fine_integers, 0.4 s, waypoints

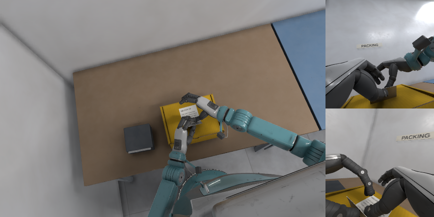R 438 57 144, 19 70 -68, 80 29 52, 73, tips 19 1 124, 21 89 125, 4 89 125. L 376 52 152, 61 -63 -48, -68 -10 -73, 23, tips 12 -24 125, 22 -63 126, 4 -62 125. Base. Camera 131 133 1096, 34 2 -94, -22 -97 -10
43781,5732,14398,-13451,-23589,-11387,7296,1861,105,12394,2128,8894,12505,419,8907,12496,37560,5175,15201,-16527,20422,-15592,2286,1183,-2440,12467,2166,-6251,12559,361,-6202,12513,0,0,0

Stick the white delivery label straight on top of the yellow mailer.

43652,5652,13935,-13465,-23676,-11399,7326,995,21,12289,2132,8876,12506,416,8890,12494,36716,5213,16626,-16531,20400,-15664,969,2126,-3805,12286,2162,-6243,12560,363,-6210,12511,4,3,0
